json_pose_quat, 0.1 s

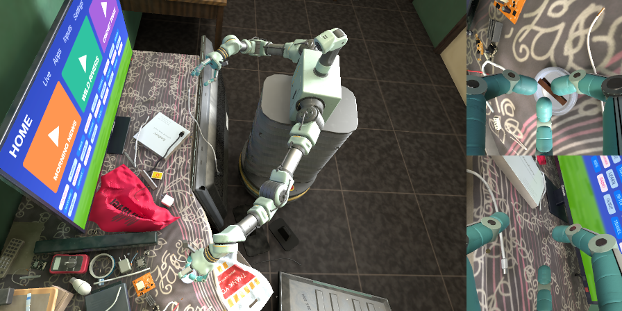R 574 -13 133, 55 80 -26, 79 -38 49, 64, tips 0 -51 147, 16 10 147, -44 25 147. L 442 879 35, 50 40 -77, 25 -91 -32, 18, tips 0 17 132, 15 -8 133, -15 -9 133. Camera 372 998 1180, -2 -50 -87, -98 -14 11
{"right": {"position": [0.574, -0.013, 0.133], "rotation": [0.132, -0.580, -0.542, -0.594], "gripper": 0.064, "thumb": [0.000, -0.051, 0.147], "index": [0.016, 0.010, 0.147], "middle": [-0.044, 0.025, 0.147]}, "left": {"position": [0.442, 0.879, 0.035], "rotation": [0.193, -0.937, -0.076, -0.280], "gripper": 0.018, "thumb": [0.000, 0.017, 0.132], "index": [0.015, -0.008, 0.133], "middle": [-0.015, -0.009, 0.133]}}

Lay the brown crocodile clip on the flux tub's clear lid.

{"right": {"index": [0.016, 0.009, 0.147], "middle": [-0.044, 0.026, 0.147]}, "left": {"position": [0.442, 0.878, 0.049], "rotation": [0.192, -0.938, -0.076, -0.280], "gripper": 0.040, "thumb": [0.000, 0.031, 0.133], "index": [0.027, -0.015, 0.133], "middle": [-0.027, -0.016, 0.133]}}
